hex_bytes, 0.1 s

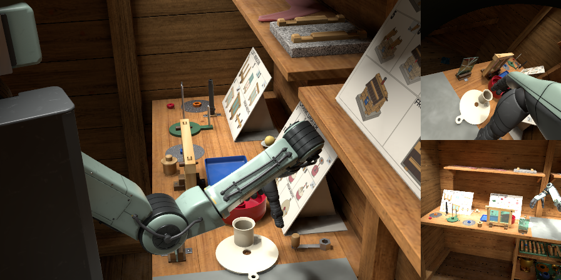R 100 730 1088, 0 100 0, -45 0 89, 115, tips 19 -13 148, 27 125 149, 5 126 150, -16 126 145. Base. Camera 954, -2 44 90, 100 4 0

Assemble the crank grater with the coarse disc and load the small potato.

801801801800802801000800800800800800800800800800800800800800800800
